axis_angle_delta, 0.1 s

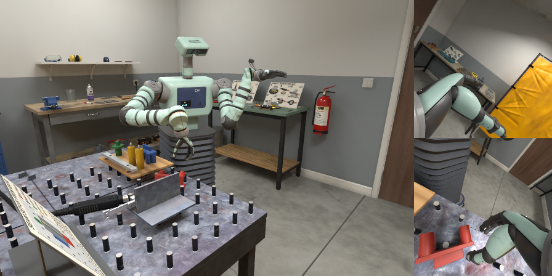R 502 -218 915, -11 -38 -92, -10 92 -37, 50, tips 13 8 105, 18 70 106, 4 70 106. L 532 259 1266, 88 -46 -8, -47 -88 -5, 81, tips 13 10 103, 18 -89 104, 3 -89 105. Base. Camera 1524 -559 1313, -87 40 -28, 42 91 -1

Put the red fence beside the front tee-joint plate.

right position: -0.4 -1.3 -0.6; rotation: 0.29 0.15 0.94 9.0; gripper: 5.0; thumb: 0.0 0.0 0.0; index: 0.0 0.0 0.0; middle: 0.0 0.0 0.0
left thumb: 0.0 0.0 0.0
base: 0.0 0.0 0.0
